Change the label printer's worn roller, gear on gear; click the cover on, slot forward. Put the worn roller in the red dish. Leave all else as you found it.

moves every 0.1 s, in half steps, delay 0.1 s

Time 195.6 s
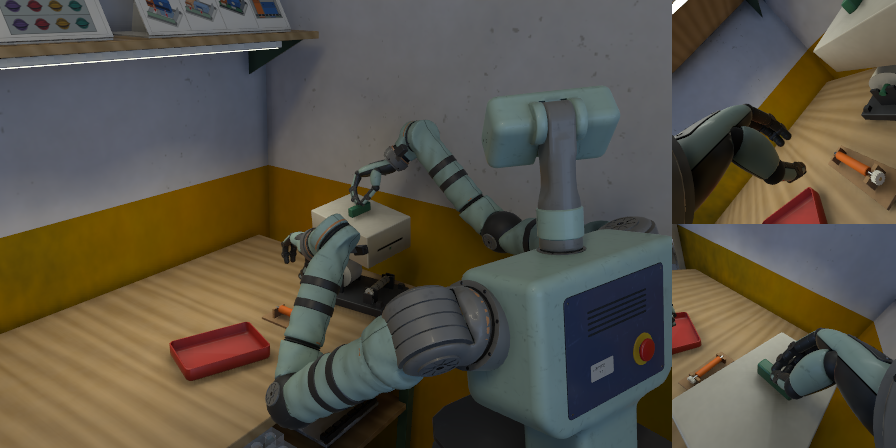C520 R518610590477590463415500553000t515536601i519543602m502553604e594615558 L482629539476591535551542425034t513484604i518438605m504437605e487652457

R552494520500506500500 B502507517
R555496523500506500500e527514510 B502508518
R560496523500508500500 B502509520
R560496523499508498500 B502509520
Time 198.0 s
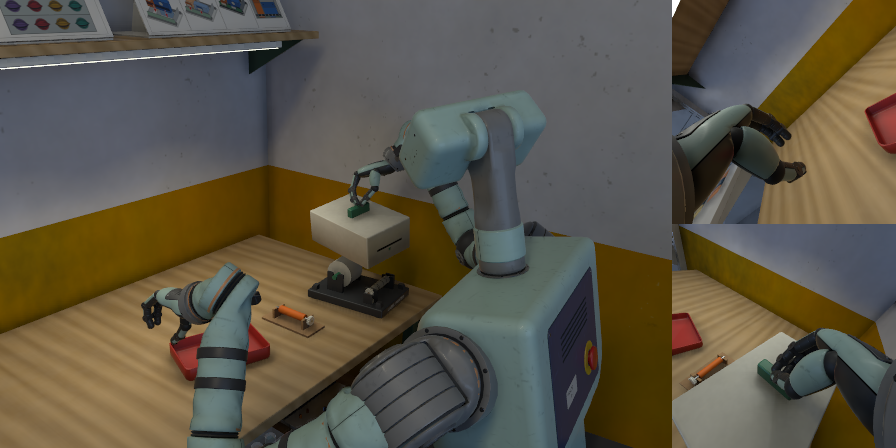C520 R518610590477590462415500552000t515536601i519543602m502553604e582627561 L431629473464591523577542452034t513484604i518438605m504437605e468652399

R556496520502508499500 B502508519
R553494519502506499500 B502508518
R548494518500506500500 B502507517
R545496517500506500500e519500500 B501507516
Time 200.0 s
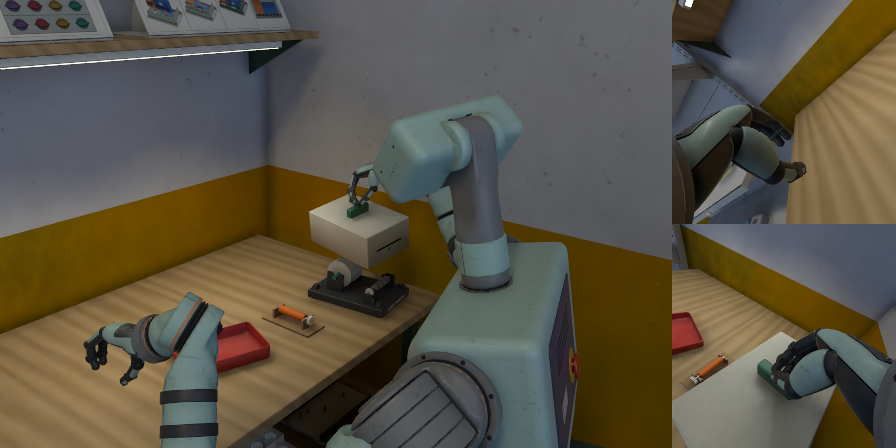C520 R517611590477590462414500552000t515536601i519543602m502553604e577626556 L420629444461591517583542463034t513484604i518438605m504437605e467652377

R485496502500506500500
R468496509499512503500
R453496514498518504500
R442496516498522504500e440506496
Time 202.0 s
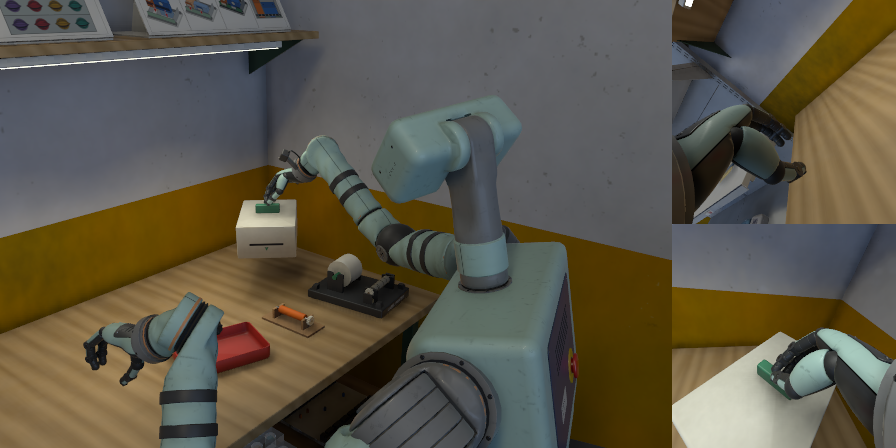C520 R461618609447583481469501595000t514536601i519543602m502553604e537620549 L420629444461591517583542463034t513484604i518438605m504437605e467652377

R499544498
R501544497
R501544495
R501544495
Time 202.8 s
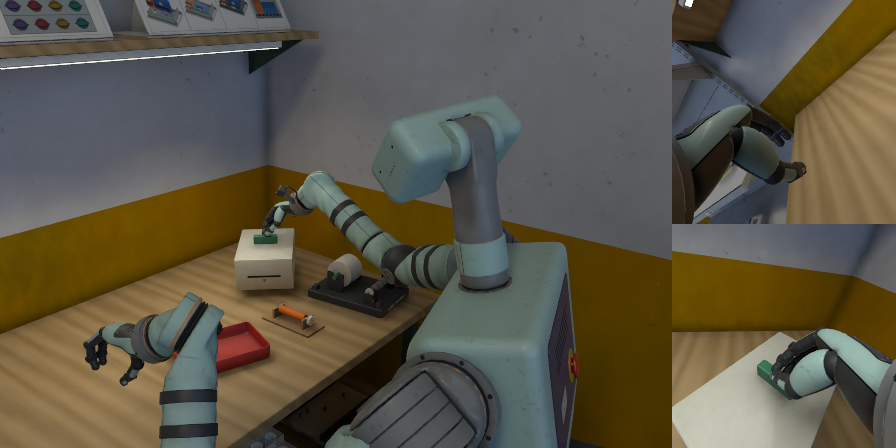C520 R460639609446582482470501595000t514536601i519543602m502553604e540631547 L420629444461591517583542463034t513484604i518438605m504437605e467652377

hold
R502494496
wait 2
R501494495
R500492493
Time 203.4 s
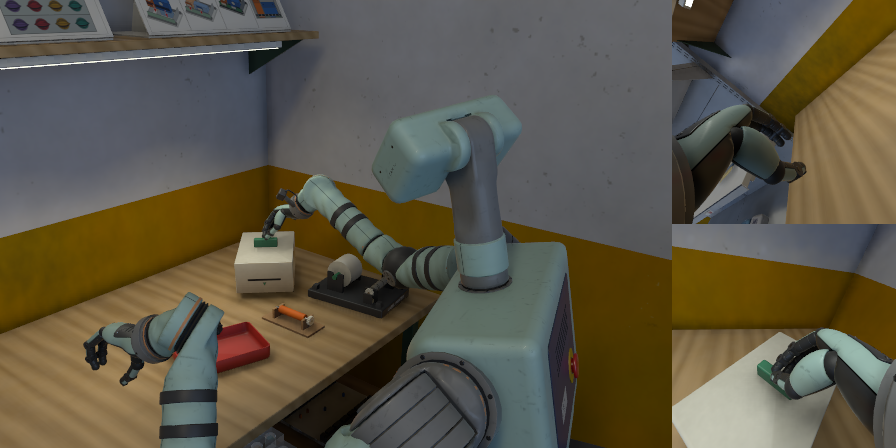C520 R460640609446582482470501595000t514536601i519543602m502553604e541632547 L420629444461591517583542463034t513484604i518438605m504437605e467652377

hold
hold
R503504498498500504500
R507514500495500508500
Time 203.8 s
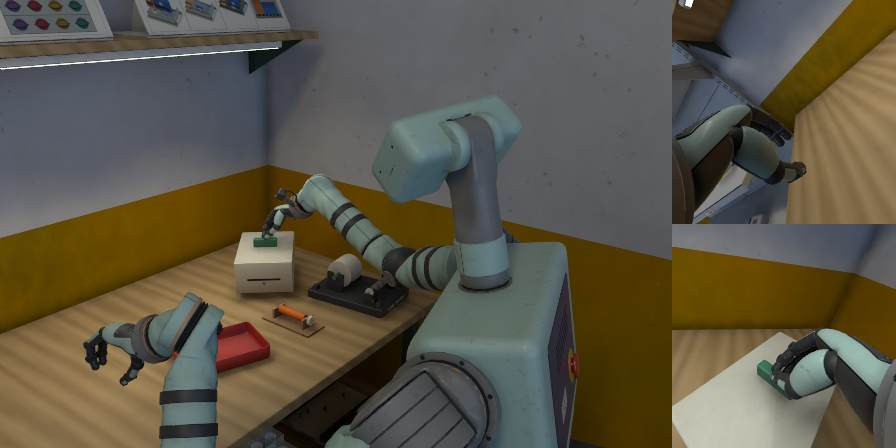C520 R460640609446582482470501595000t514536601i519543602m502553604e541632547 L420629444461591517583542463034t513484604i518438605m504437605e467652377

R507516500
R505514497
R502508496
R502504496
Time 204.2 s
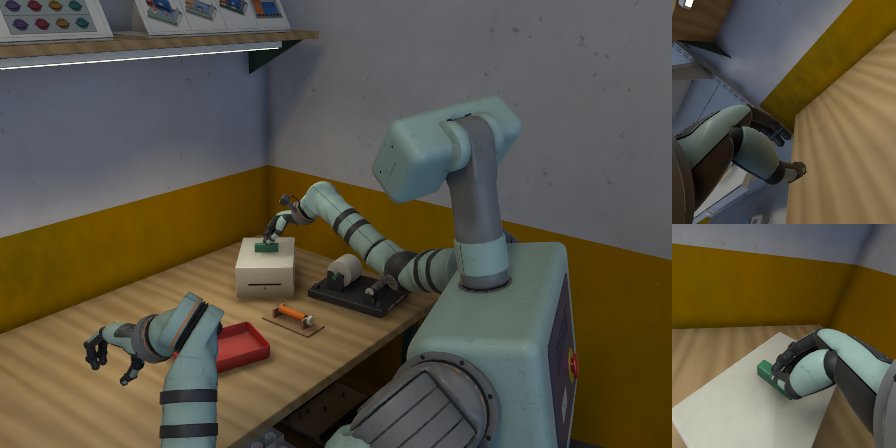C520 R460644609444580480470502595000t514536601i519543602m502553604e542634546 L420629444461591517583542463034t513484604i518438605m504437605e467652377

R502504496
hold
R501498497
hold
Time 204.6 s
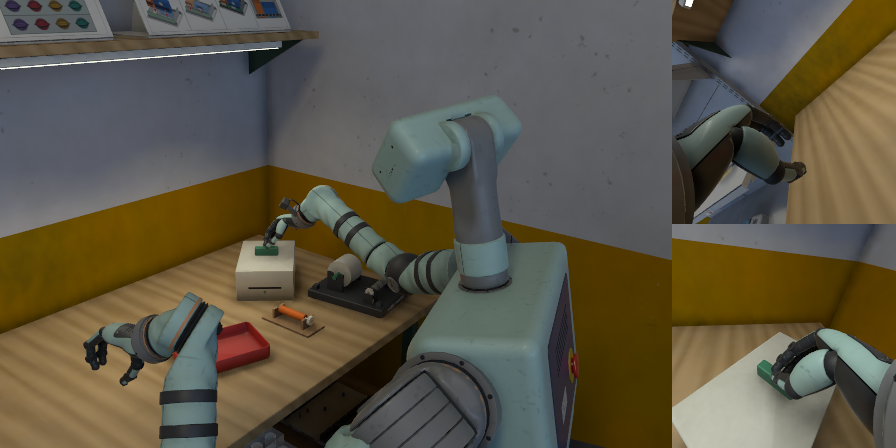C520 R460646609444580480470502595000t514536601i519543602m502553604e542635546 L420629444461591517583542463034t513484604i518438605m504437605e467652377

hold
R501494495t502515492i499496498m501488494
R501492495t501505498i500499499m501496498
R502488496t500499500i500501500m500501500
R503482498t499498500i500502500m500502500
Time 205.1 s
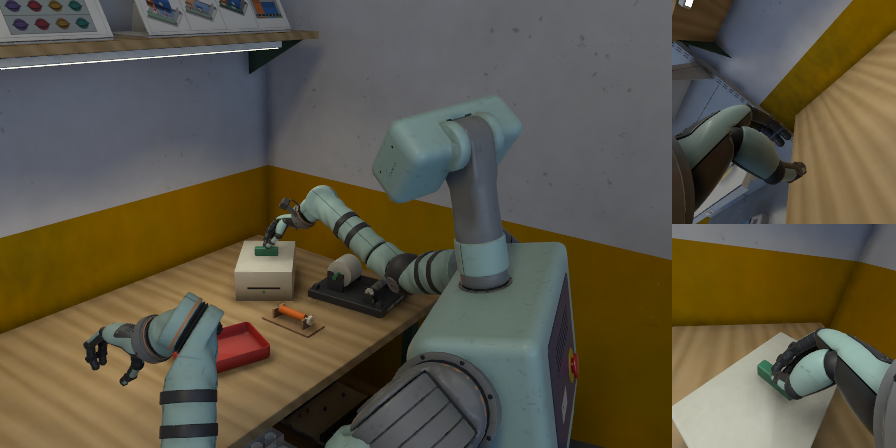C520 R460646609444580480470502595000t515535601i519543602m502552604e542635546 L420629444461591517583542463034t513484604i518438605m504437605e467652377

R509466495t499498500m500503500
R515450491t500493501i500505501m500505501
R530442487504496500500t499486502i500514502m501510501
R545446482510492497500t499485502i500514502
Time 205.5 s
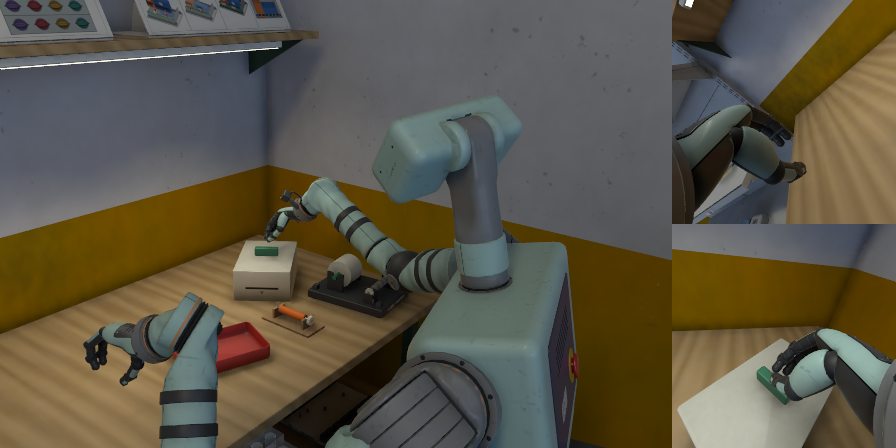C520 R462640609444580480470502595006t514532602i519546602m502556604e543634547 L420629444461591517583542463034t513484604i518438605m504437605e467652377

R563466472519488493500t499489502i499511502m501504501
R576482467526482494500t500493501i499506501
R583492464528478493500t500497501
R585498463530478492500
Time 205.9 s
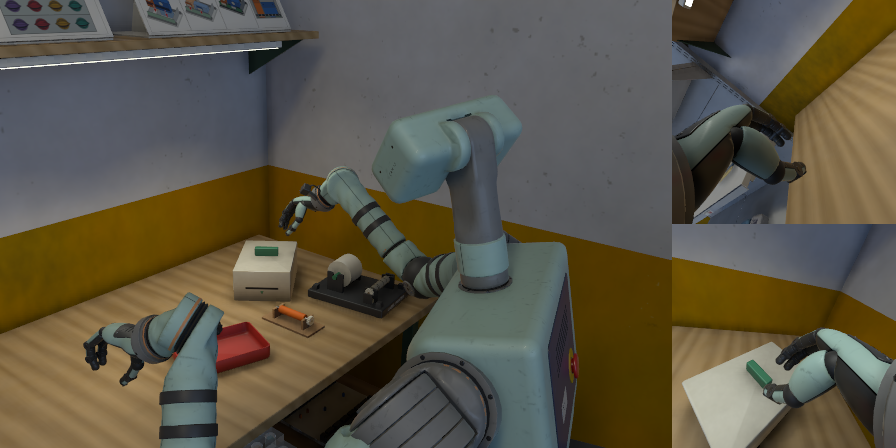C520 R475632604448584488461490592031t513518604i518561605m503563605e554639548 L420629444461591517583542463034t513484604i518438605m504437605e467652377

R586500461530478492500t500499500e581538487
R586498461530478492500e580534482
R587498462530478492500e583528479
R587500462530476492500e582524474
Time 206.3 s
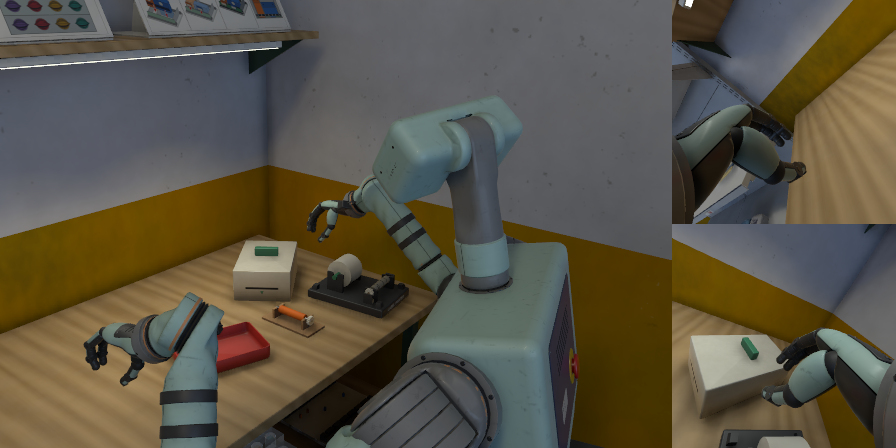C520 R494633597454589500447472580033t513516604i518562605m503563605e573648545 L420629444461591517583542463034t513484604i518438605m504437605e467653377

R587500462530478492500e579522469
R587502462530478492500e576522464
R585504463532478491500e572522457
R581512464529480490500e567522448
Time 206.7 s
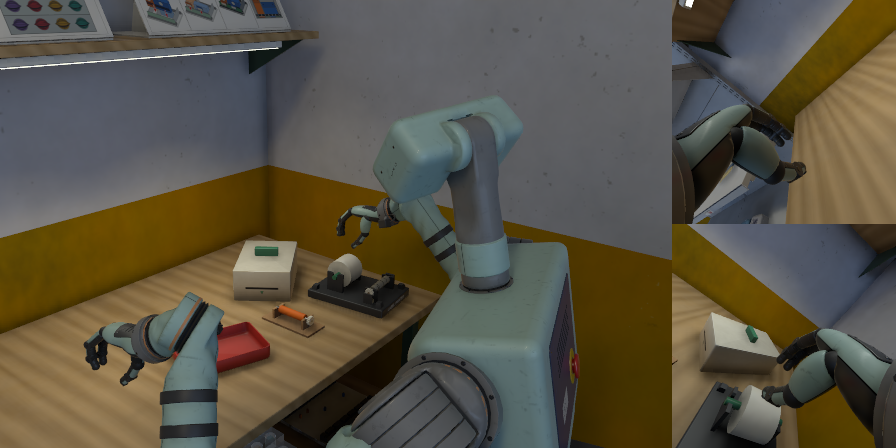C520 R513633589458589515433458562034t513516604i518562605m503563605e591653538 L420629444461591517583542463034t513484604i518438605m504437605e467653377

R577526466519486493500e559526439
R573538470510492497500e550528435
R557538478e533526443
R537530485
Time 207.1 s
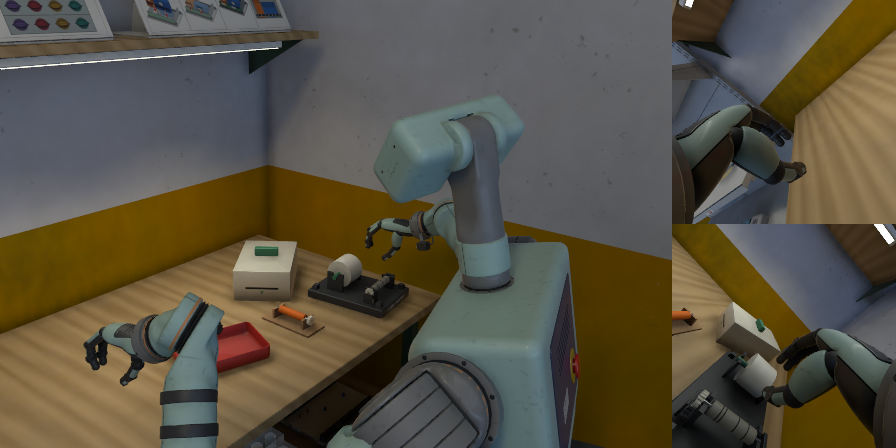C520 R530639583460588525425453547034t513516604i518562605m503563605e605659525 L420629444461591517583542463034t513484604i518438605m504437605e467652377

R520518490
hold
hold
hold
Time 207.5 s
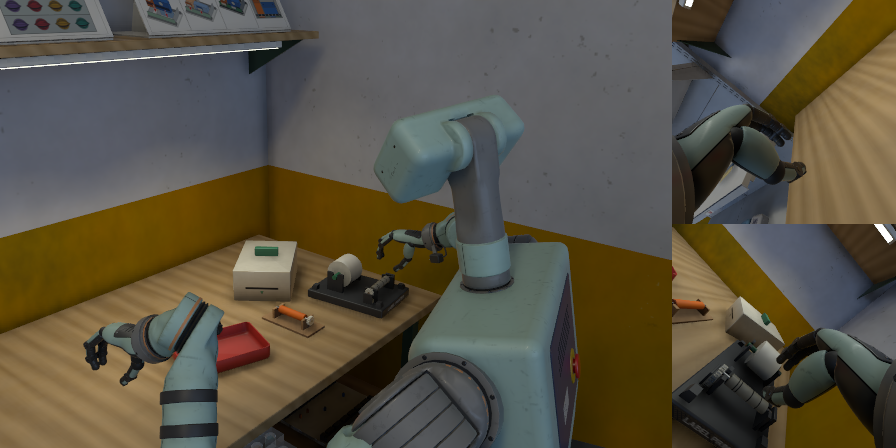C520 R535644581460588524425453547034t513516604i518562605m503563605e607662519 L420629444461591517583542463034t513484604i518438605m504437605e467652377

hold
hold
R502498499
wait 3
R496518500
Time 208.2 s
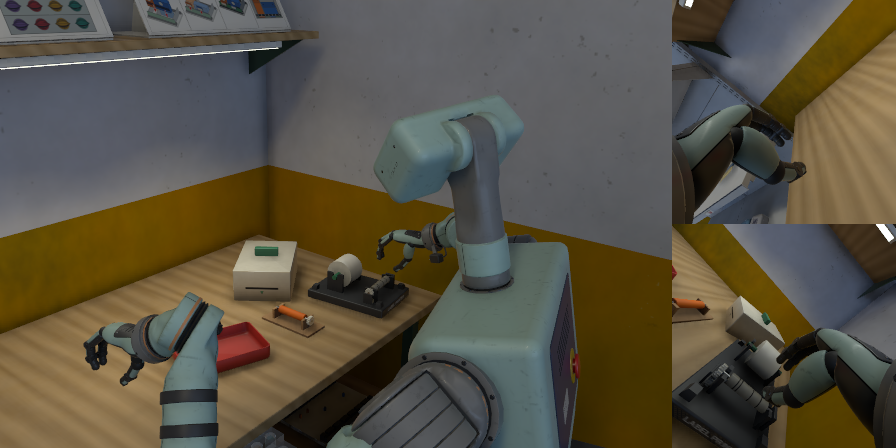C520 R535644581460588524425453547034t513516604i518562605m503563605e607662519 L420629444461591517583542463034t513484604i518438605m504437605e467652377

R491538505
R490542506
R490538506502500499500e474522480
R490532503
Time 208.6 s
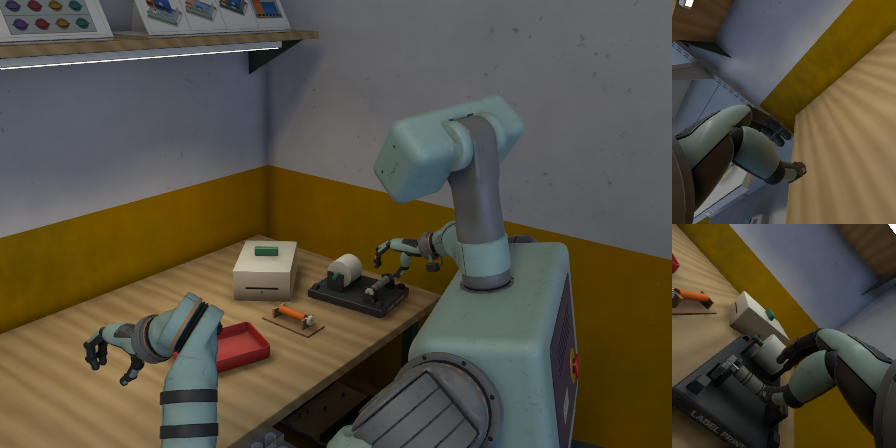C520 R533651582460588524425453547034t513516604i518562605m503563605e605665515 L420629444461591517583542463034t513484604i518438605m504437605e467652377

R492524502
R495520503
R495516503
R496508500
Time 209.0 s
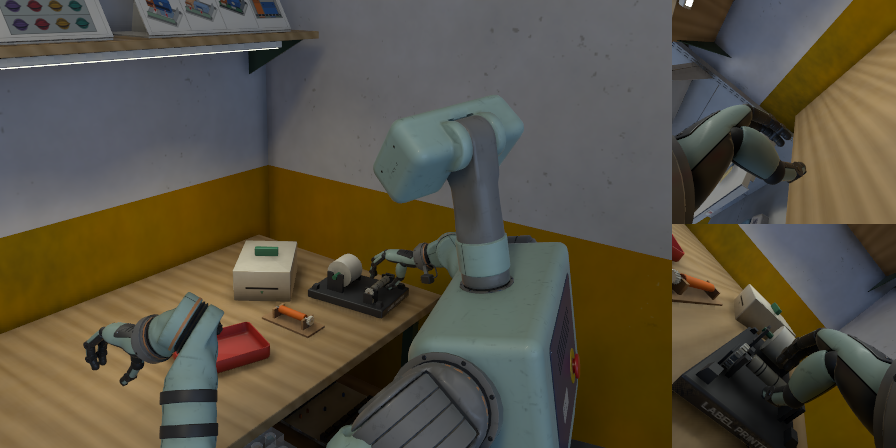C520 R531658584460588525425453546034t513516604i518562605m503563605e601668512 L420629444461591517583542463034t513484604i518438605m504437605e467652377

hold
hold
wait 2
Rt500502500i500498500m500497500
Rt500505500i500496500m500495500
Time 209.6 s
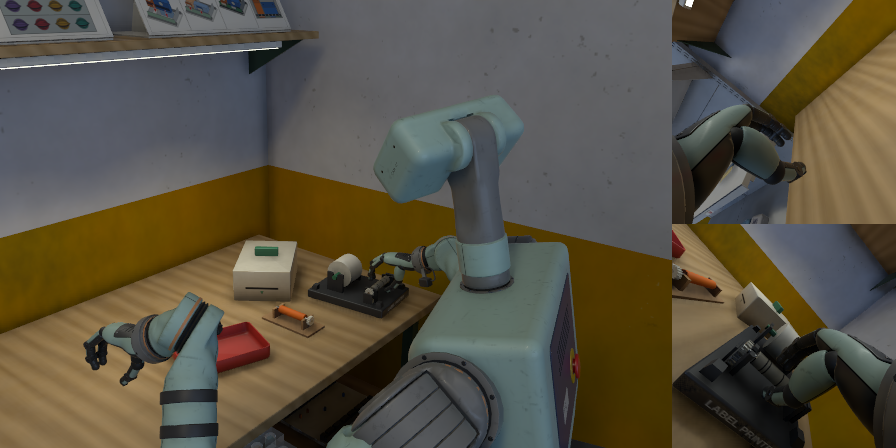C520 R530659584460588525425453546034t513516604i518562605m503563605e600668512 L420629444461591517583542463034t513484604i518438605m504437605e467652377

Ri500496500m500494500
Rt500504500i500496500m500494499
Rt500503500i500496500m500494499
Rt500503500i500496500m500495500
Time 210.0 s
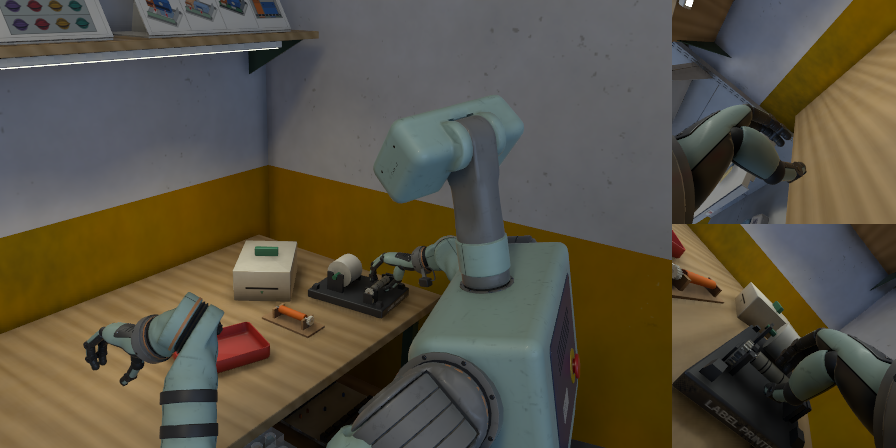C520 R530659584460588525425453546023t513521604i518557605m503556605e600668512 L420629444461591517583542463034t513484604i518438605m504437605e467652377

Rt500504500i500496500m500496500
Rt500504500i500496500m500496500
Rt500504500i500496500m501500500
Rt500499500i500496500m500501500
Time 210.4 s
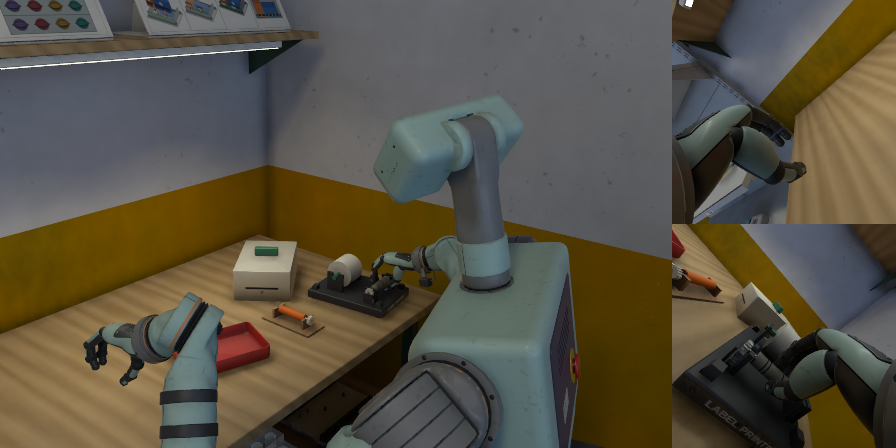C520 R530659584460588525425453546015t513524604i518553605m503552605e600668512 L420629444461591517583542463034t513484604i518438605m504437605e467652377

Rt500501500i499500500m500499500
Rt500507498i499497499m500496499
Rt501514496i499493497m500494498
Rt501517494i500490496m500494497
R500494500t501516495
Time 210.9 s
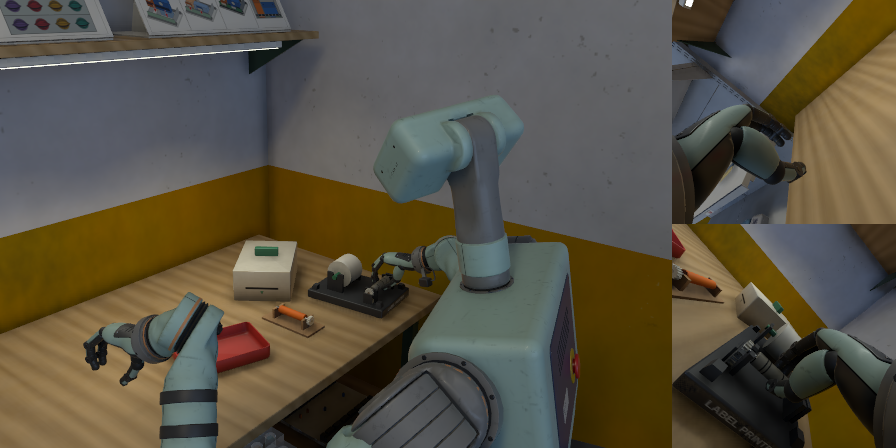C520 R530659584460588525425453546013t513525604i517551605m503551605e600668512 L420629444461591517583542463034t513484604i518438605m504437605e467652377

R500484500m500494498
R501474497
R501464497
R498456497e501488525
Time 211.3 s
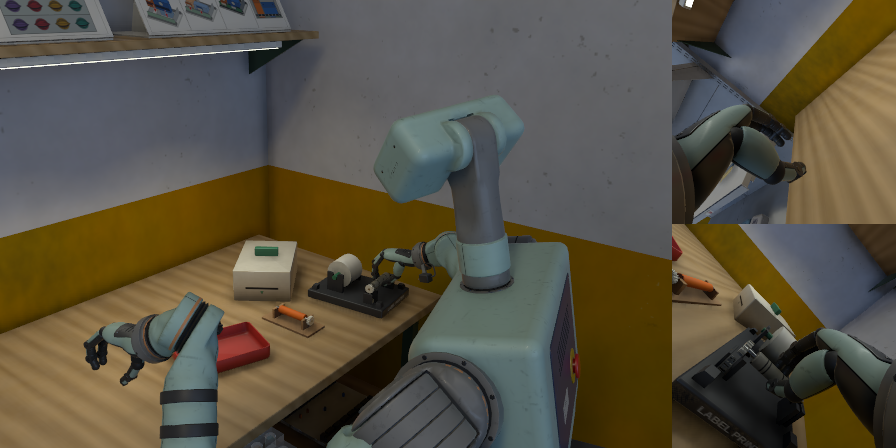C520 R530656584460589525425453546012t513525604i518550605m503551605e601667514 L420629444461591517583542463034t513484604i518438605m504437605e467652377

R485446486e492488530
R469444475499504498500
R448462459496508498500
R428484445495510496500e450508514
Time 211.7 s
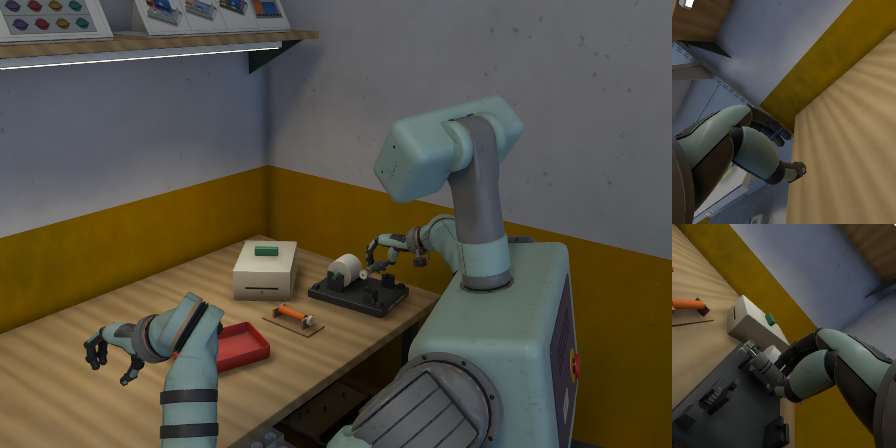C520 R525646581462589525425455548012t513525604i518550605m503551605e600664520 L420629444461591517583542463034t513484604i518438605m504437605e467652377

R420494440495512496500e432516508
R420496440495512496500e427516506
R420498440495512496500e420514503
R420498440497512495500e412510497
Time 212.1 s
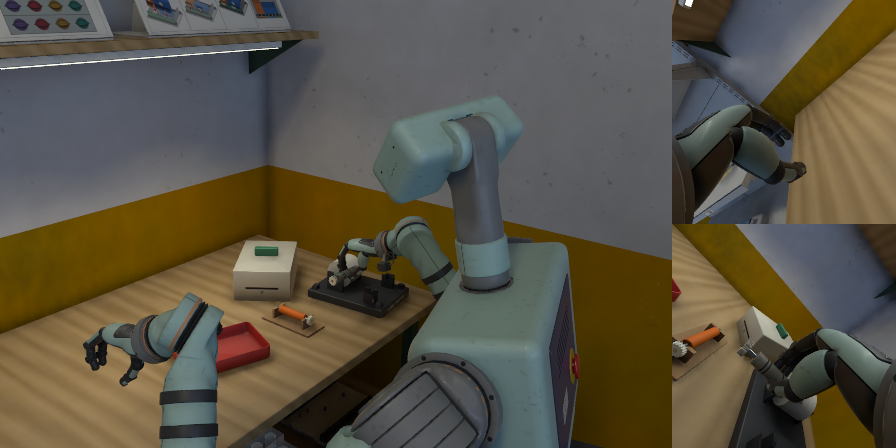C520 R508645568467591525429459557012t513525604i518550605m503551605e587667522 L420629444461591517583542463034t513484604i518438605m504437605e467652377

R420498440497510495500e406508491
R420498440495510496500
R420500440495512496500
R420498440494512494500
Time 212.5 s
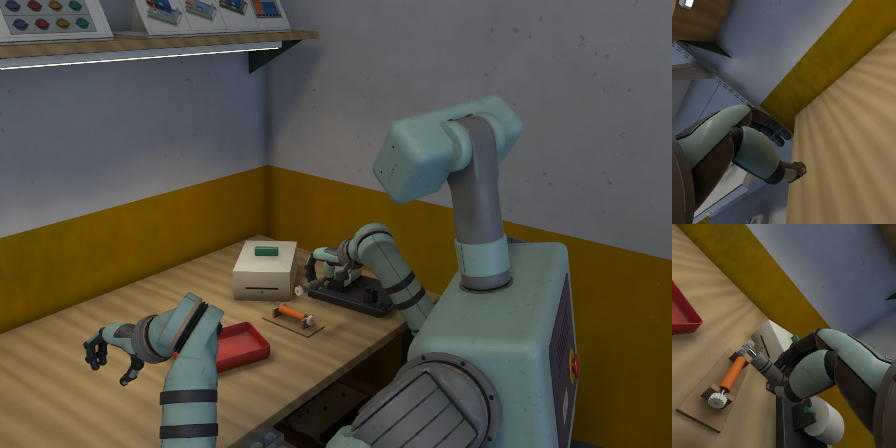C520 R490646555473593525433464565012t513525604i518550605m503551605e567669520 L420629444461591517583542463034t513484604i518438605m504437605e467652377

R420498440494510494500
R421500442495510496500
R423506441496510498500e432484471
R423512441496508498500e447478492
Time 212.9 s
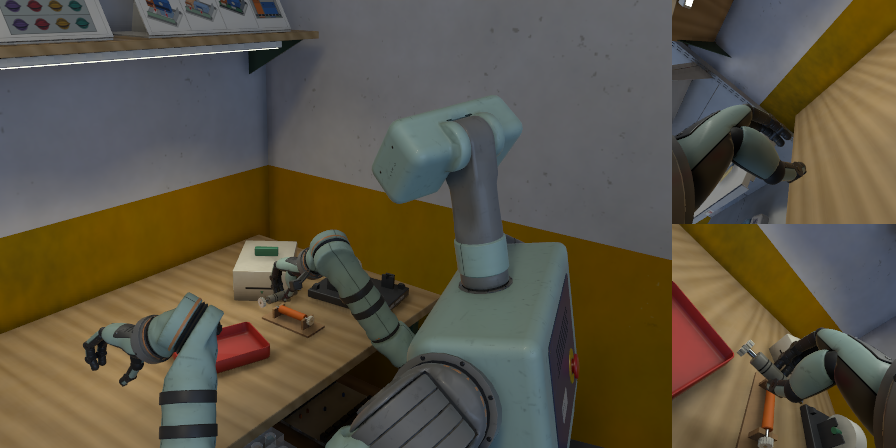C520 R472647542479595523437469572012t513525604i518550605m503551605e547668511 L420629444461591517583542463034t513484604i518438605m504437605e467652377

R425518444499504498500e457478498
R426524446e464478503
R432528448498500501500e467478508
R436530452e468480501
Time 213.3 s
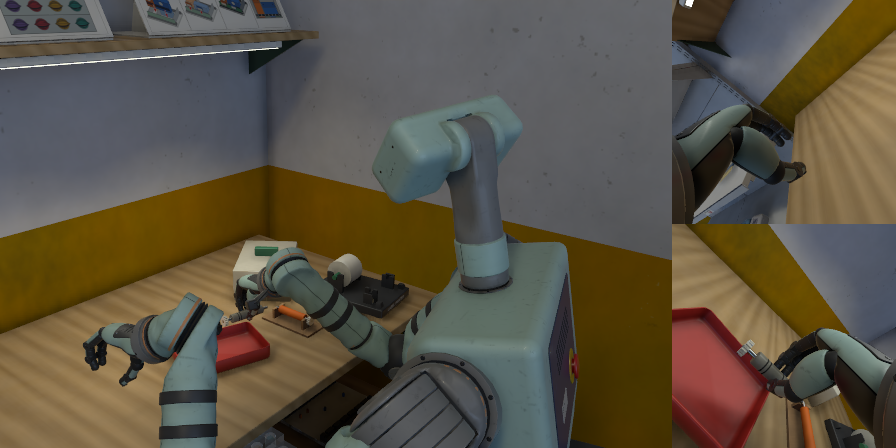C520 R455652530482596523440470574012t513525604i518550605m503551605e536664509 L420629444461591517583542463034t513484604i518438605m504437605e467652377

R449524461e472484496
R465516472e480486502
R483508487e491490508
hold
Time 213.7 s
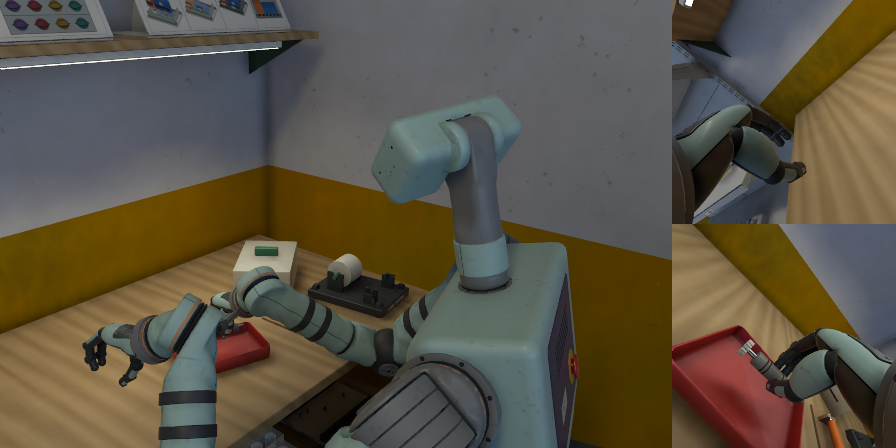C520 R445657522482596523440471574012t513525604i518550605m503551605e530660509 L420629444461591517583542463034t513484604i518438605m504437605e467652377

hold
hold
hold
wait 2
R503498501
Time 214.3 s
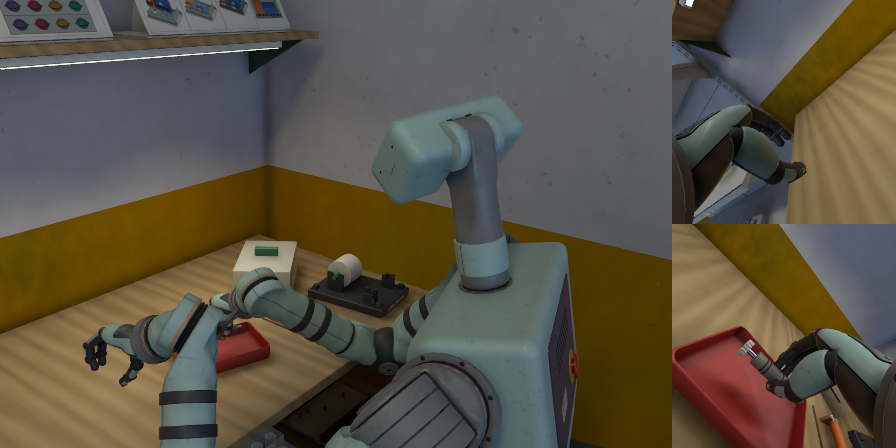C520 R445658522481596523440471574012t513525604i518550605m503551605e530660509 L420629444461591517583542463034t513484604i518438605m504437605e467652377

hold
R503496501
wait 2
R502512499
R502528499
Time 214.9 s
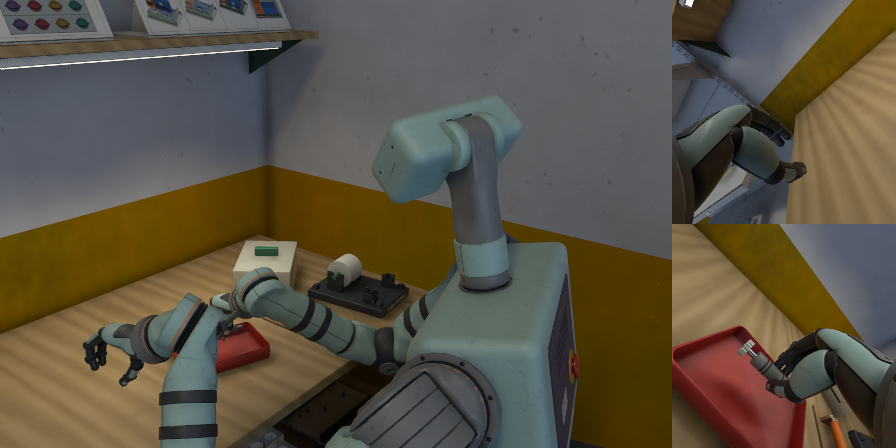C520 R445658522481596522440471574012t513525604i518550605m503551605e530660510 L420629444461591517583542463034t513484604i518438605m504437605e467652377

R504532500
R503526501i499492498m501494497
R503518501
R502514499
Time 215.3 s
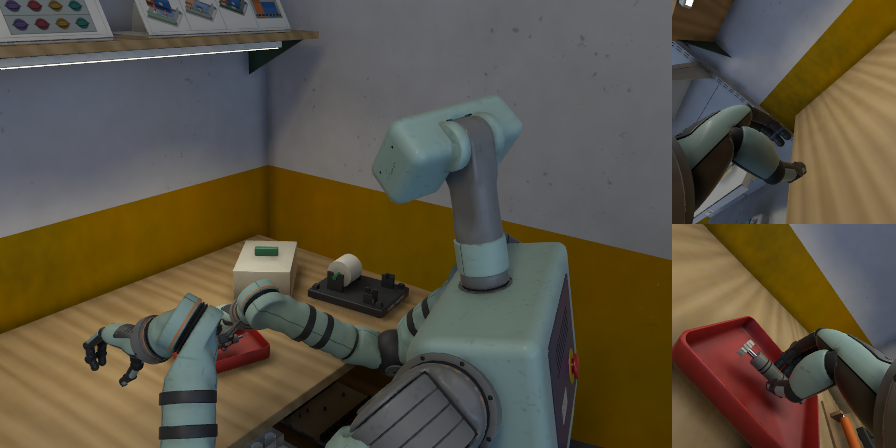C520 R445664522481596523440471574012t513526604i518551605m503551605e533661510 L420629444461591517583542463034t513484604i518438605m504437605e467652377

R502512499
R502508499
R502502499
hold
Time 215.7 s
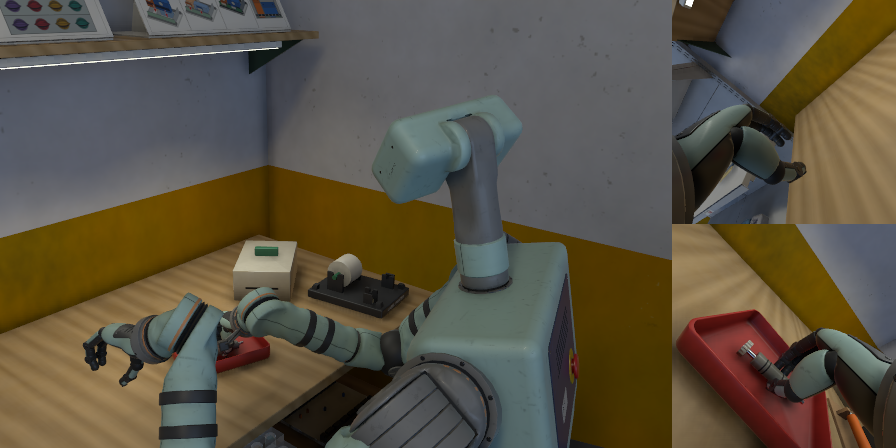C520 R445668522481596523440471574012t513526604i517551605m504551605e535662511 L420629444461591517583542463034t513484604i518438605m504437605e467652377

hold
R503496501502500499500t501512497i500494498m500495498
R503494501t500504499i500498499m500498499
R502492499500500500500t500499500i500501500m500501500
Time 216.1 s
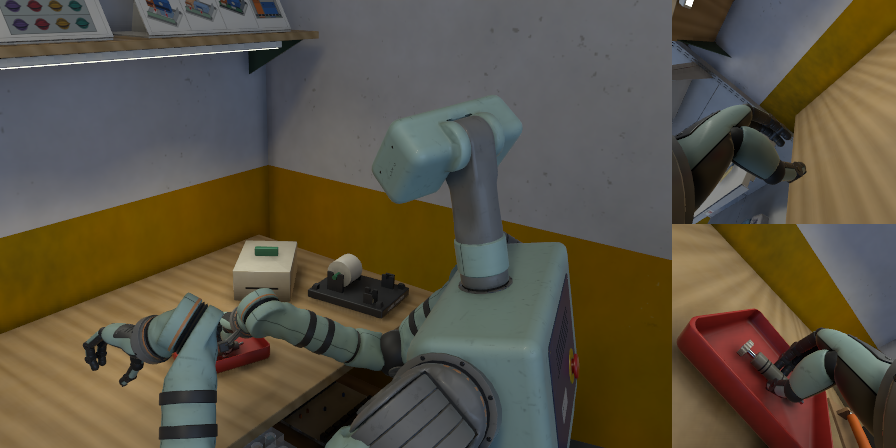C520 R445668522482596523439471574013t513525604i517551605m504551605e535662511 L420629444461591517583542463034t513484604i518438605m504437605e467652377

R502488499t500499500i500501500
R503472498t500499500i500502500m500502500e489492502
R505452497t500498500i500503500m500503500e483490499
R512438500t500495500i500507500m500507500e481490495
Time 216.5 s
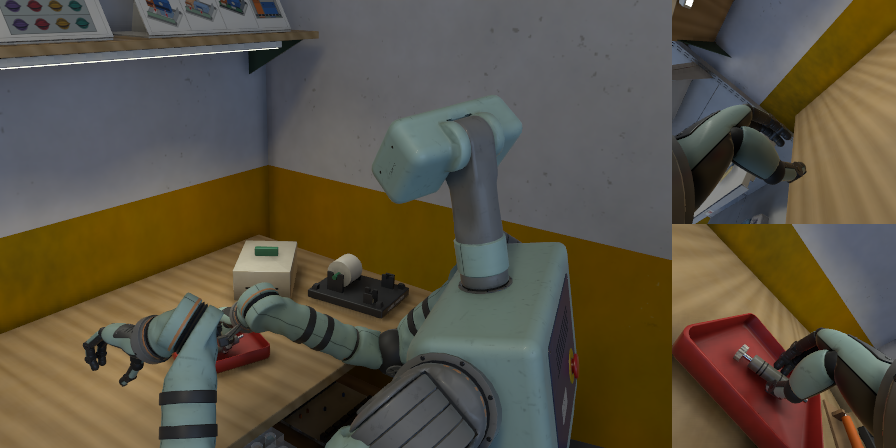C520 R445664522482596523439471574017t513523604i517553605m504553605e534662510 L420629444461591517583542463034t513484604i518438605m504437605e467652377

R517434506500496500500t500492500i500509500m500509500e484490500
R521448516500474500500t500494500e511492533
R526468524500452500500e544492569
R534480533500440500500
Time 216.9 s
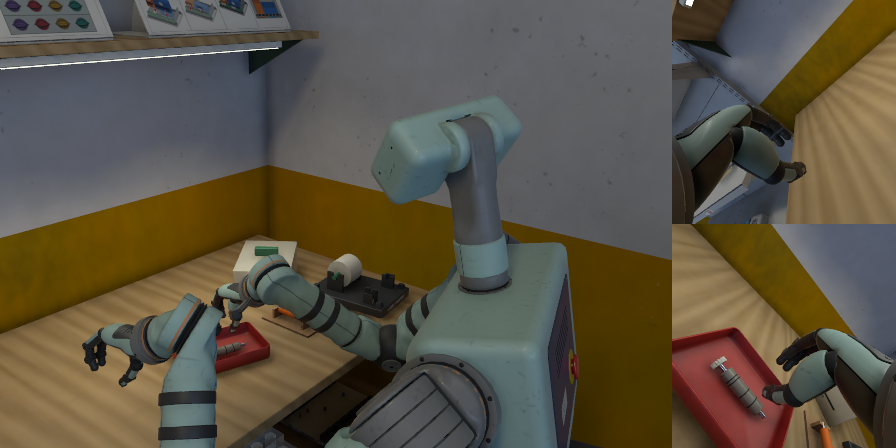C520 R448652524479596520430471565032t513517604i517561605m504562605e533660513 L420629444462591518583542463034t513484604i518438605m504437605e467653377

R537488539500434500500
R538490540500432500500
R541490541497432499500
R541490541497434499500
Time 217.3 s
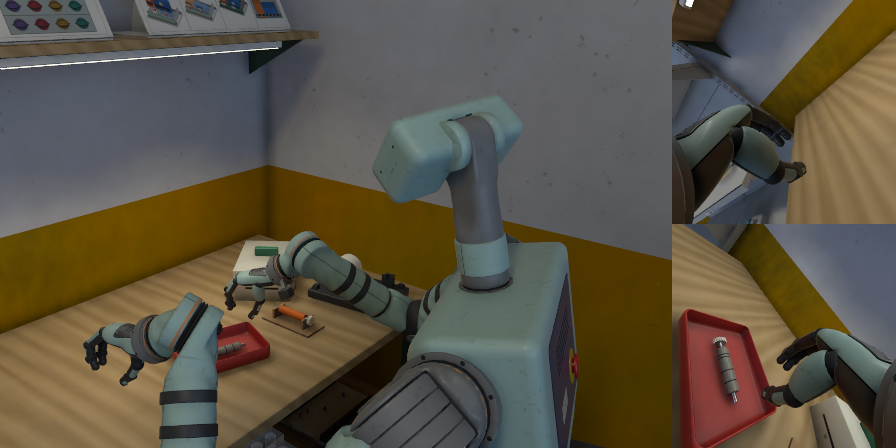C520 R456650532472596508407471524034t513516604i517562605m504562605e548656532 L420629444461591517583542463034t513484604i518438605m504437605e467652377

R539490542498434501500e553462550
R537490543498434501500e534464538
R537490543497434499500e517464532
R537490543499434498500e497462527
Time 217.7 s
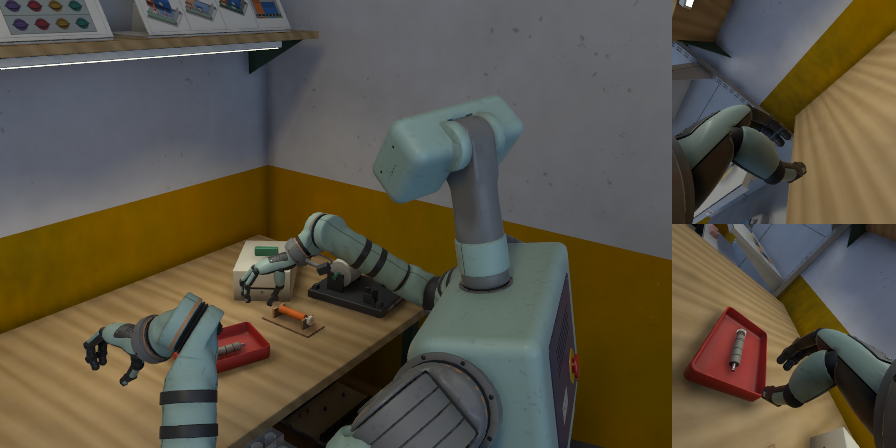C520 R464648541472596493407471476034t513516604i517562605m504562605e561648544 L420629444461591517583542463034t513484604i518438605m504437605e467652377

R536492541500434500500
R535492540498434501500
R535494540497436499500
R540498544500456500500
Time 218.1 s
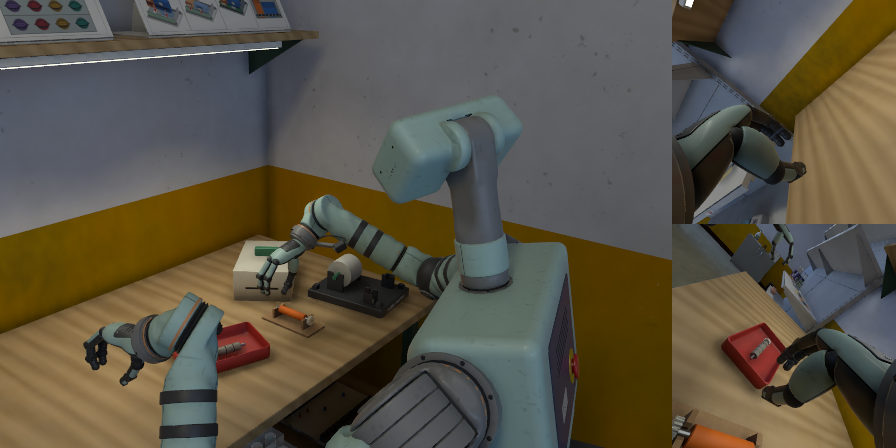C520 R472647550478596480430471434034t513516604i517562605m504562605e559639549 L420629444461591517583542463034t513484604i518438605m504437605e467653377

R546502547500476500500
R543506542
R532506530
R517502513
